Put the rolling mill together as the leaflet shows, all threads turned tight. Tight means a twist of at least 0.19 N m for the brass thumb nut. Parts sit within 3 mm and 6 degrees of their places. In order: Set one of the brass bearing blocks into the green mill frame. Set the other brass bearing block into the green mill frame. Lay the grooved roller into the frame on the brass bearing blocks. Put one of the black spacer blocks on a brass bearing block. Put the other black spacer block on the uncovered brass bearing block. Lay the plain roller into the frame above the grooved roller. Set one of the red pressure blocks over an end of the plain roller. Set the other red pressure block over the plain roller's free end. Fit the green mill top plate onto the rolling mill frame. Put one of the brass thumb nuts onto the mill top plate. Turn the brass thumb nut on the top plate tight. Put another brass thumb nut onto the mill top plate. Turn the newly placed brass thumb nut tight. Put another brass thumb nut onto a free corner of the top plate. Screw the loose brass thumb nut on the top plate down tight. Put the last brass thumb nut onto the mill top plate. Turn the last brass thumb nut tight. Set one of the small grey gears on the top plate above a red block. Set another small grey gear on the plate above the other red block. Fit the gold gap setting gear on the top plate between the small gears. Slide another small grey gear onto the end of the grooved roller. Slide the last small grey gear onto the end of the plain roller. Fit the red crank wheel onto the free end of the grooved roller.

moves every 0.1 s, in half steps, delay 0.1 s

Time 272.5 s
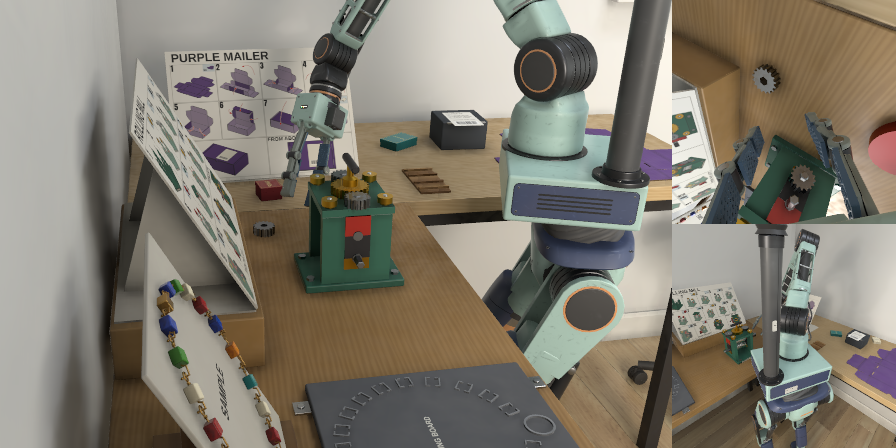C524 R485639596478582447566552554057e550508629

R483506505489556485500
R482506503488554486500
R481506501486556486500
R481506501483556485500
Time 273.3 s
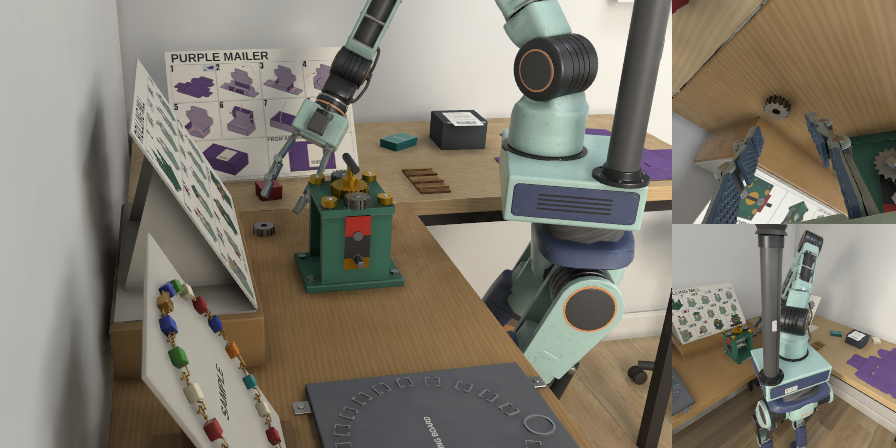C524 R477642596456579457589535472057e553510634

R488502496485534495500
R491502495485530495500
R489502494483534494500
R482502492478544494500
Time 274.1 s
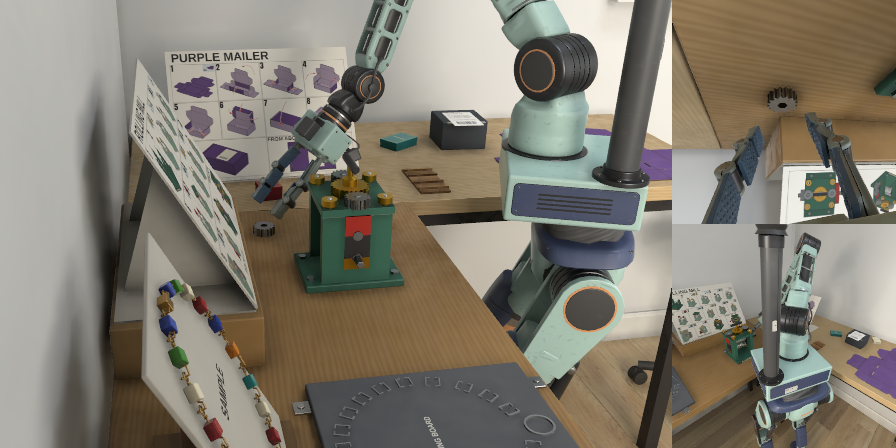C524 R471643593439573468555509417057e548512631

R495502498488518498500
R497500499496508500500
hold
hold
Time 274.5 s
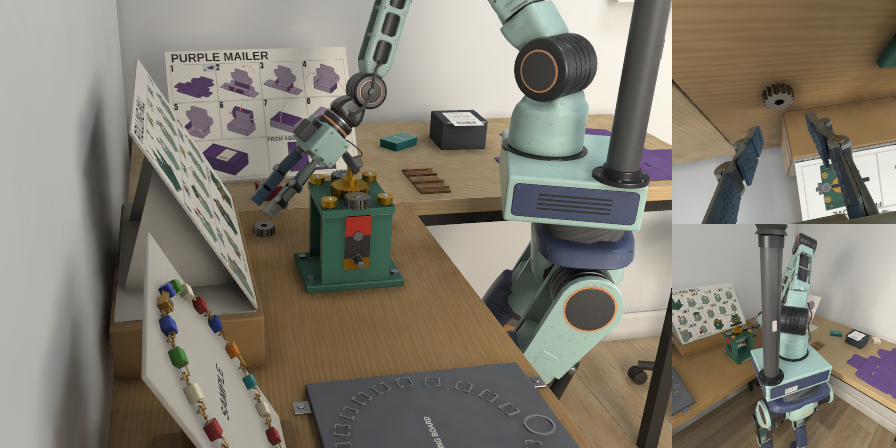C524 R470643593436571471541500409057e546512629

R499514498e493514514
R498528496497498499500e483526518
R499536498e477532512
R499538498e475532508
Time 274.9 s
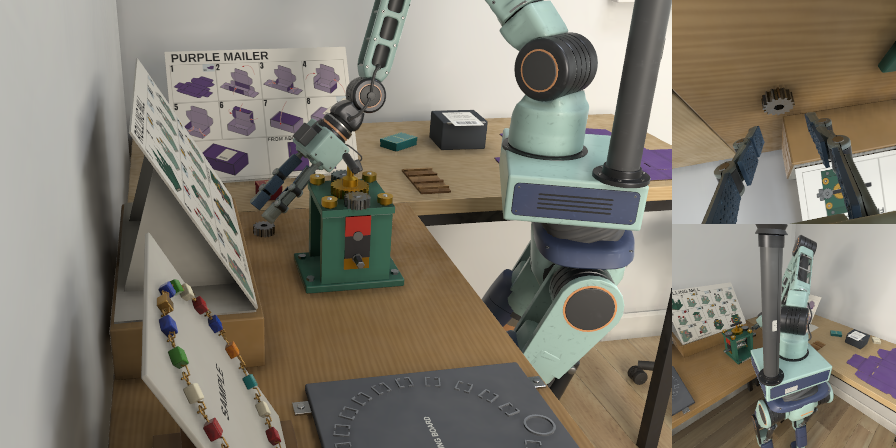C524 R470646593436571470542499409057e544515631

R500532500e479526506
R500522500e484518504
R500510500
hold
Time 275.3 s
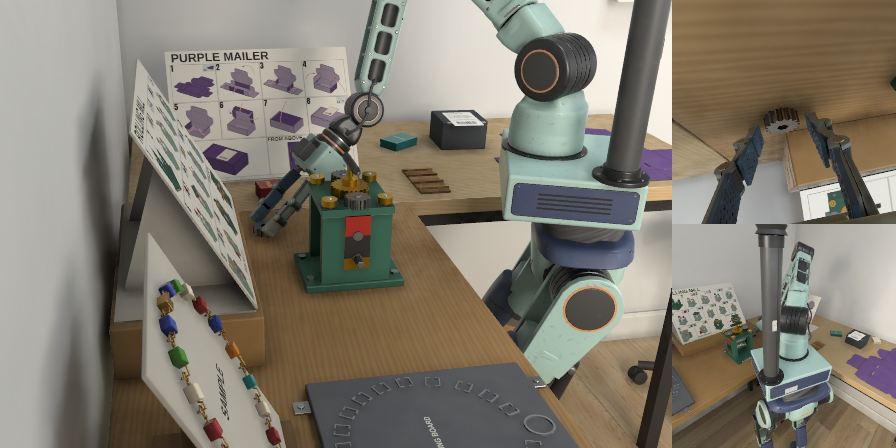C524 R470653592436571470542499409057e540521633

hold
R502500499500500500460
R502500499500500500460
R500500500500500500460
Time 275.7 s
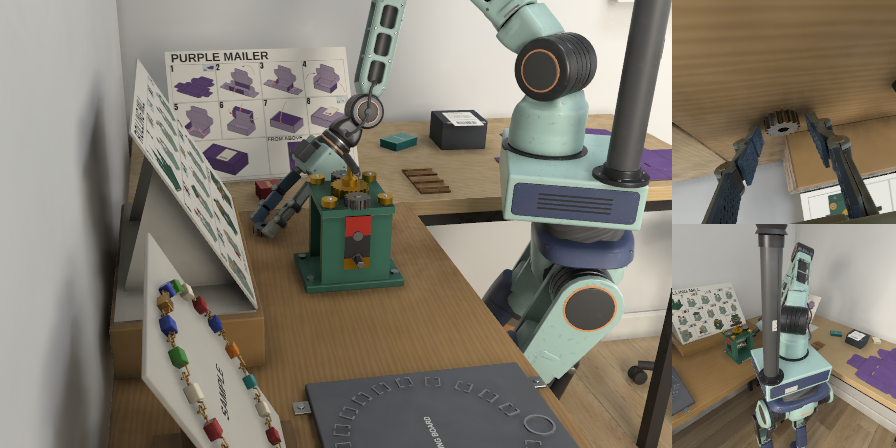C524 R470653592436571470542499409055e539521633

R500500500500500500460
R500500500500500500490
R500500500500500500490
R500500500500500500490
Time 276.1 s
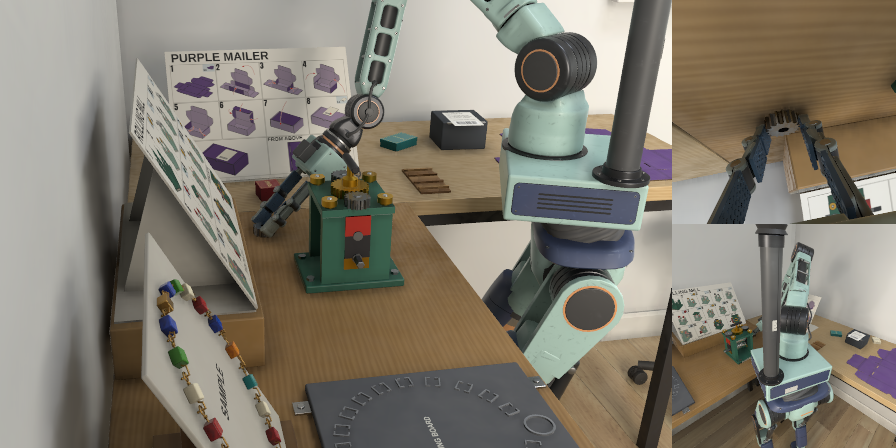C524 R470653592436571470542499409038e539521633

hold
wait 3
R506478500
R514454498
R526442496507490501500
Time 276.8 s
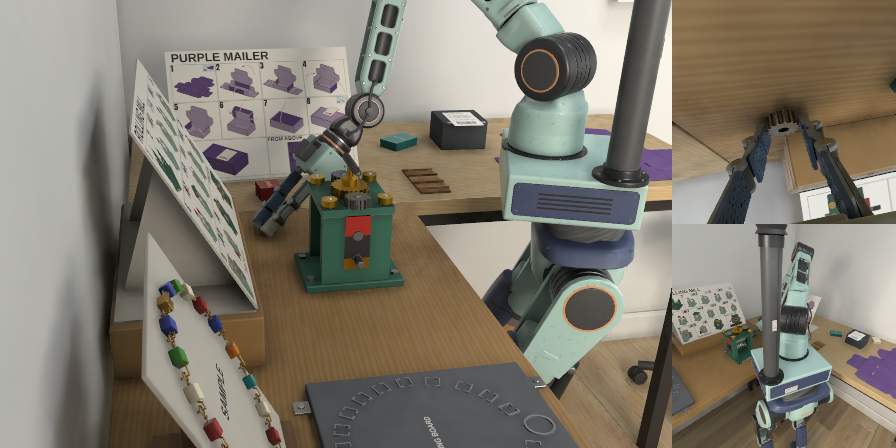C524 R470652592436571470542499409038e540519633

R532446493515478505500
R526462496523462508500e541466494
R516480498528452510500e529484508
R513488499531448511500e524492512
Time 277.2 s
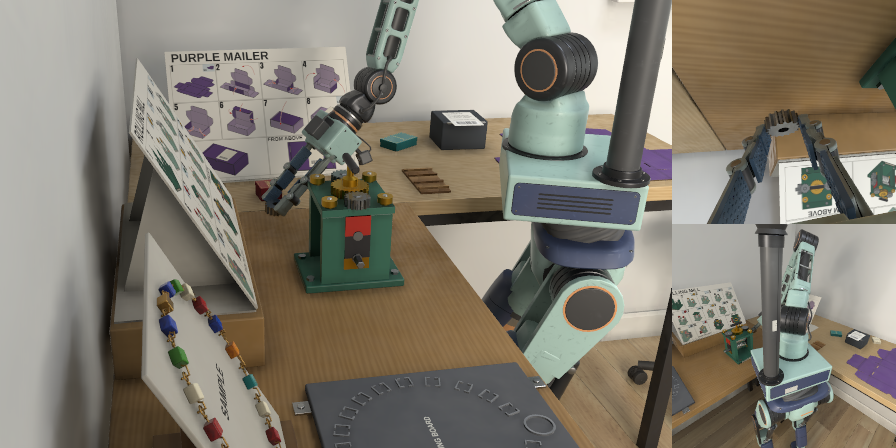C524 R476641591439572467556510417038e550509629

R511488495531446513500e523496514
R512488497529446514500
R513488499529446514500
R512488497528444515500
